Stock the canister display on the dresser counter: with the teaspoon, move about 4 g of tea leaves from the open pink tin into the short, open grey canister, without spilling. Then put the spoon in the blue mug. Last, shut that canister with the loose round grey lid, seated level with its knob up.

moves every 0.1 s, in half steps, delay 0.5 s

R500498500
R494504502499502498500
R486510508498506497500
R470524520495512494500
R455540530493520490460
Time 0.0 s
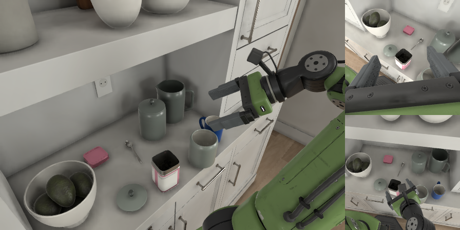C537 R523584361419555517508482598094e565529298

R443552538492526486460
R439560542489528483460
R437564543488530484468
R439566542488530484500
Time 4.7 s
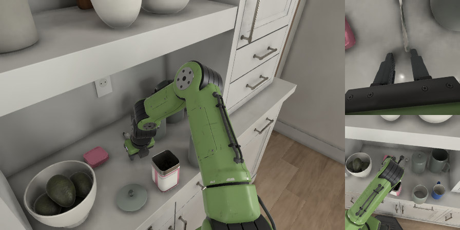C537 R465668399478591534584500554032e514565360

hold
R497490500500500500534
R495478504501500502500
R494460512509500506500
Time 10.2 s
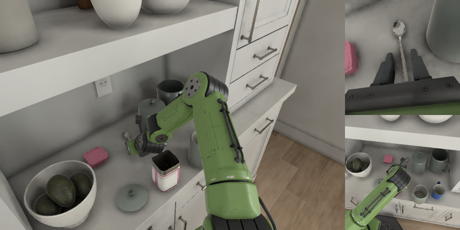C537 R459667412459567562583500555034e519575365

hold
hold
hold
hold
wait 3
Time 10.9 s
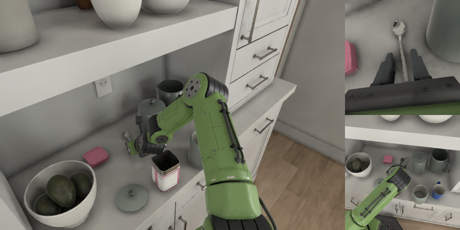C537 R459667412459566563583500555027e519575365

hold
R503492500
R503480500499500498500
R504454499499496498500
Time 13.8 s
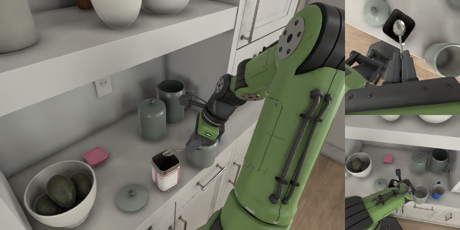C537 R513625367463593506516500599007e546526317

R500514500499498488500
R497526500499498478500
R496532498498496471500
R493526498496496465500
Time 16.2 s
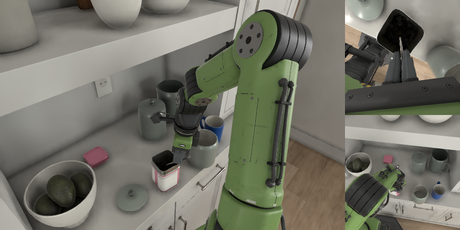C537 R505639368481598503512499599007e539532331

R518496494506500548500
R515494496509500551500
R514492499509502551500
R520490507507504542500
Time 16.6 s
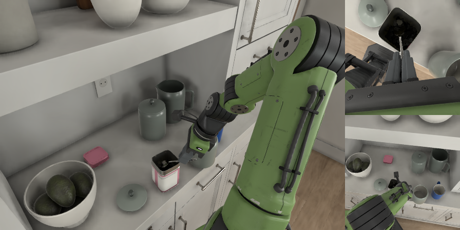C537 R508638368458591507513498599007e550533328

R529488515505508529500
R540488523502512513500
R546486528501514504500
R551486531500516500500
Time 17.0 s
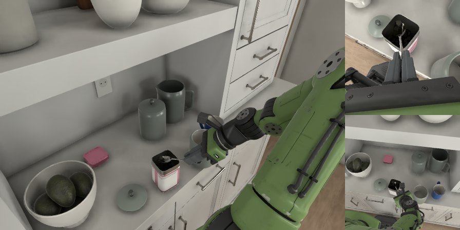C537 R512637367427567512514497599007e574546326

R553486533500516500500e514502479
R552490536499514498500e513508485
R553494537499510498500
R553498540499504496500
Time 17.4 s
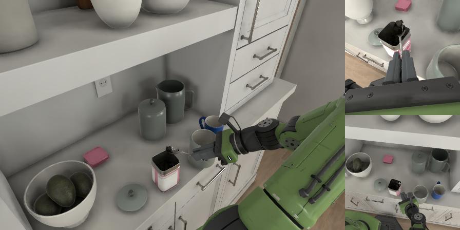C537 R520634372420556519522497598007e583552322

R553502540499502496500
R552504541499500496500
R550504540499500496500
R541502534499500496500
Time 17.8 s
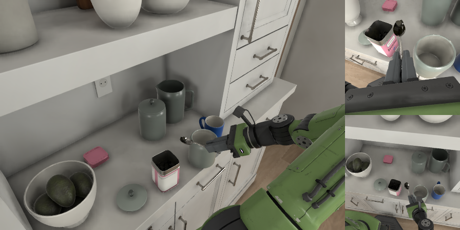C537 R529633378422557526530498595007e585553320

R528500524
R513498510
hold
hold
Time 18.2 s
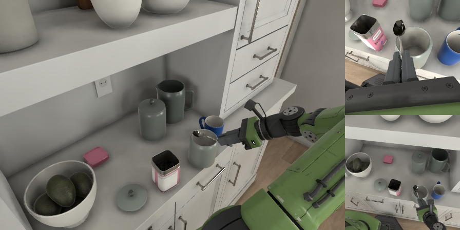C537 R542633388424560526531498595007e587559322

hold
hold
R497498500
hold
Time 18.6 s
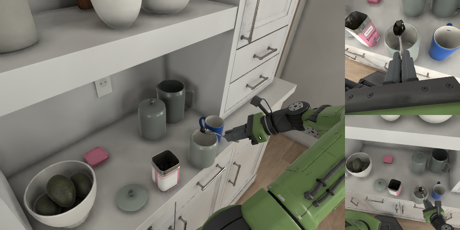C537 R546634391425561526531498595007e588561324

R496498498
hold
hold
hold
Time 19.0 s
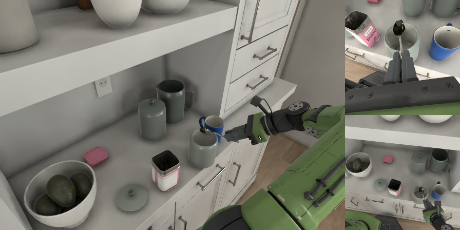C537 R546634391425561526531498595007e588561324

R501500504511490494500
R502506513527478489500
R504510522545462483500
R503512528557450476500
R500508530563444474500
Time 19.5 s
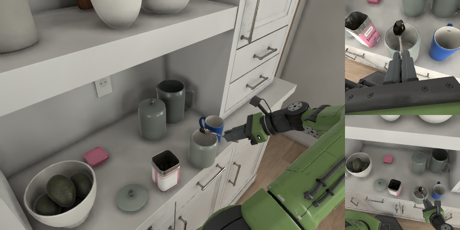C537 R545634391425561526531498595007e588561324

R496504531568442473500
R493498528569442475500
R490492523569442475500
R486488518569440475500
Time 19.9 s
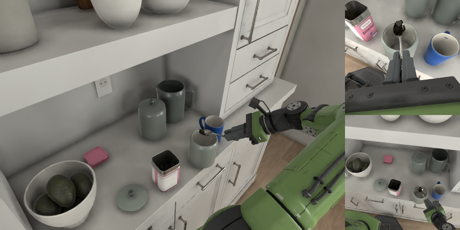C537 R546635394425561526516479596007e587562327

R481486515571440474500
R477482510569440475500
R475480504569438475500
R475478497569438475500
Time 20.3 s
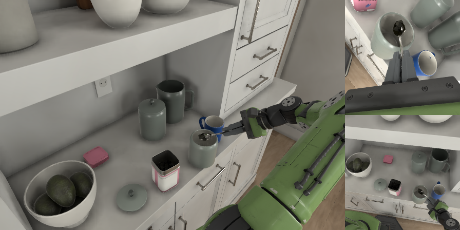C537 R546636401426563525467435568007e583565335

R474480492569440475500
R476484488563444477500
R479488486554452479500
R486492488535468486500
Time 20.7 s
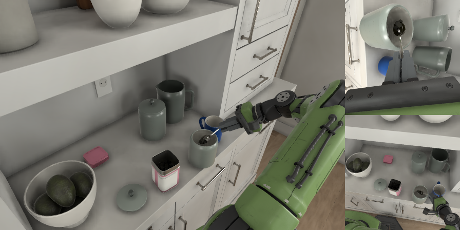C537 R542634404427564524437423510007e578562339

R495494494515486493500
R503498500496504501500
R508500504479518509500
R513502508459536516500
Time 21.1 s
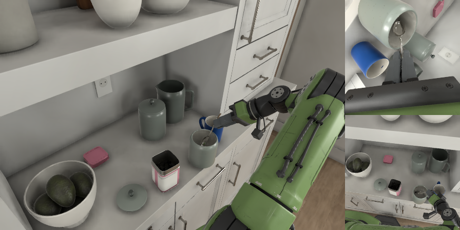C537 R537631402428565524434444450007e572557340

R519504508445552520500
R525506506436560521500
R524508502433560524500
R522508496434560522500
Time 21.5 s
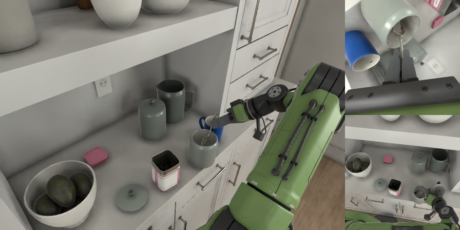C537 R536630402428565524436451442007e572557340

R520506490434562522500
R518500484433564518500
R514496479432564517500
R509490476432562514500
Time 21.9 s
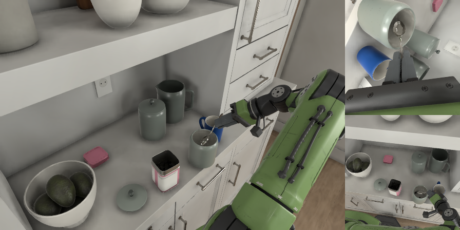C537 R540632404428565524432427492007e577561339

R501488469436560511500
R483480458445552504500
R462474446454542495500
R442468434459534486500
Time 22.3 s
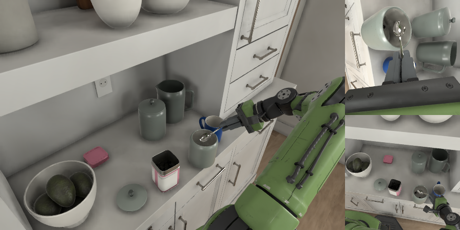C537 R544633402429566524449427547007e580561336

R430468428464528482500
R424474427468524481500
R423482428471520482500
R421492429474518482500e430452471
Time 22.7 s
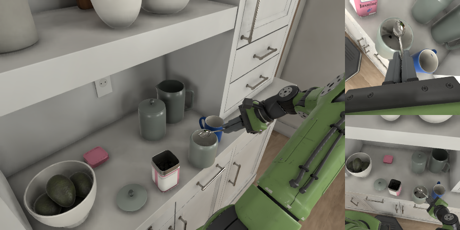C537 R544631396434571523483456588007e578553331

R423498433476518485500
R440500445482514489500
R458500462487510492500
R480500480492504496500
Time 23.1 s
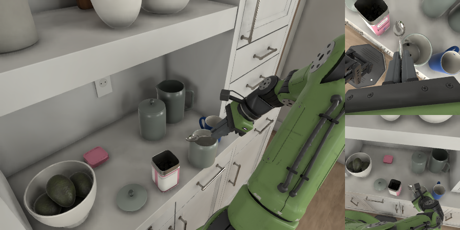C537 R531625382447583516501481598007e562536323

hold
R500498500
hold
hold
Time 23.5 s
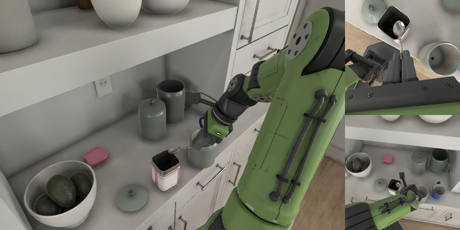C537 R515625368459591507513498599007e547527317

hold
R502506499501500494500
R502514499499500488500
R499526498497500480500
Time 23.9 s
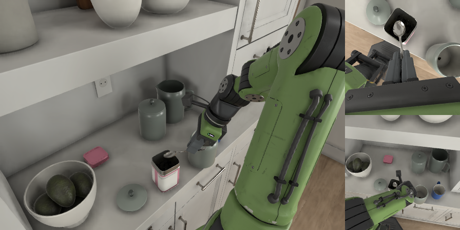C537 R513625367460592505514501599007e546527318

R497530500497500472500
R494524499497500467500
R493512500497500462500
R488504501495500461500
R484500502494500462500
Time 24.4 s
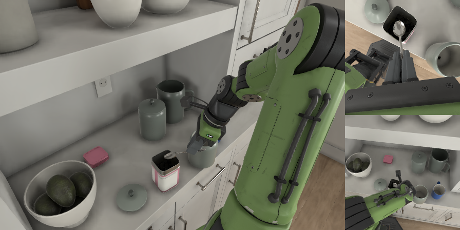C537 R513627367464593505514500599007e545527318

R481500502494500462500
R483500501495500464500
R482506499497500470500
R481512502499500478500
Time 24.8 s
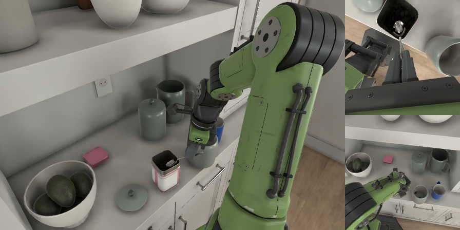C537 R512632367485599502514500599007e538527323

R483520501498500491500
R484524502498500501500
R484522502500500507500
R481520502503500510500
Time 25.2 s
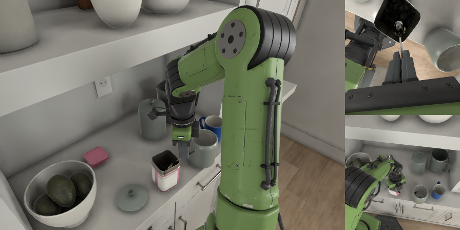C537 R508632368515599498514500599007e524531331

R483514501502500513500
R488508501502500516500
R497502500504500522500
R504496499506500531500
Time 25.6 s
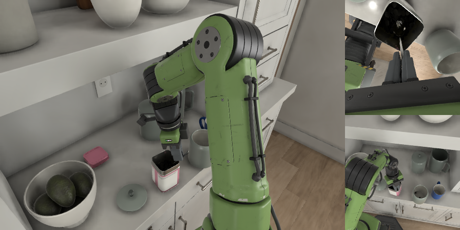C537 R504637368520598497514501599007e520535336

R513492498505500536500
R518490497506500538500
R518490497506500538500
R516490495505500536500e568498481
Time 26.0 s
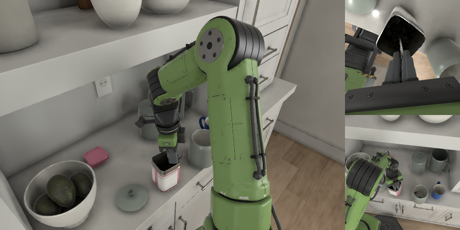C537 R501640369511599498514500599007e524535336

R519492495503500538500
R520494497505500539500
R522494496507500540500
R521496494506500541500
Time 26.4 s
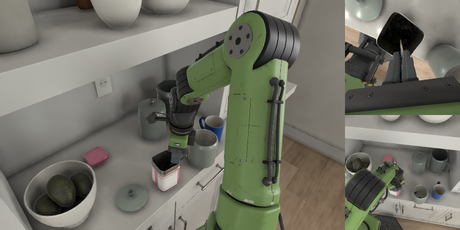C537 R503639368486599502514499599007e537532331

R519496495507500545500
R518496497508500550500
R516494498509500551500
R514492499508502550500
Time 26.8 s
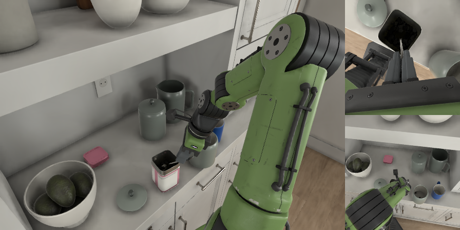C537 R507638368460592506514500599007e552534328

R520490507506504538500
R531488514505508526500
R540488523502512513500
R546486528501516504500
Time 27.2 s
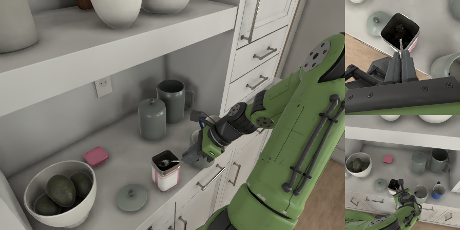C537 R511637367433573510514499599007e571544327

R551486531500516500500
R551486531500516500500e513500478
R553490533499514498500e512506483
R552494536e511510492
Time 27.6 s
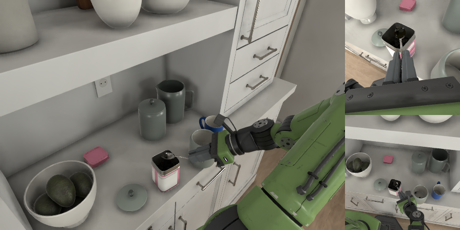C537 R516635369417554516518499598007e583554324

R553498540499504496500e510516503
R552502541499502496500
R552502541499502496500
R550504540499500496500
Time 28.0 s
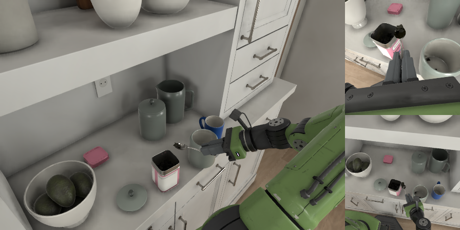C537 R526633376419554525529499596007e586554320

R541502531499500496500
R529502521
R513498510
R502498503
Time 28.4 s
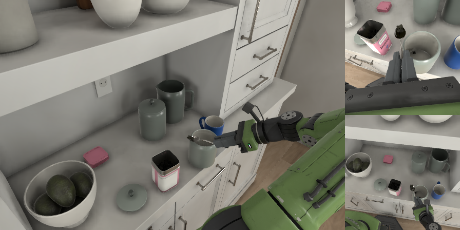C537 R538633384422556527532499595007e588558322

hold
hold
hold
hold
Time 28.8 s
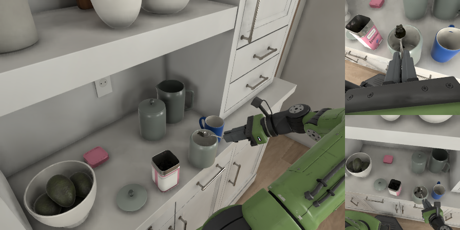C537 R545633390423558526532499595007e589562324

R499498498499500498500
R500498500508494497500
R502502506520486493500
R502506513537472489500
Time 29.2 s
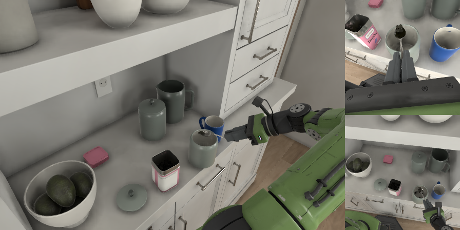C537 R546633391423558527532499595007e589562324

R503508520556458485500
R503508523567450479500
R498504524572446475500
R494498522571446471500
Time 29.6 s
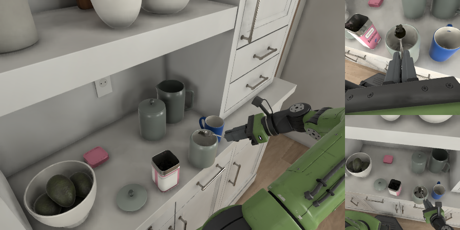C537 R546634391423558527529495595007e589562325

R492494519570446469500
R489490516570444469500
R485488514568444471500
R483486511568442471500
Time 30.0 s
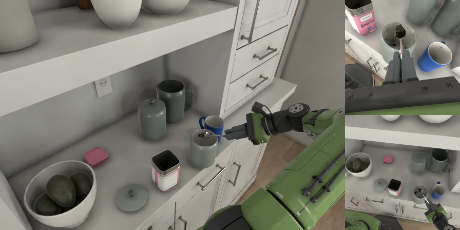C537 R547636396422557526498456590007e588566330

R480484507567440469500
R478484501567440469500
R476484495565440470500
R480486493558446474500
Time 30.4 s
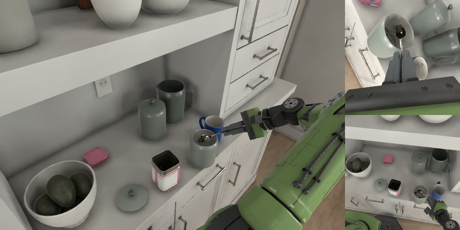C537 R545635400424560525456424549007e583564335

R482488493547458479500
R488492494530472487500
hold
R503498498492506503500
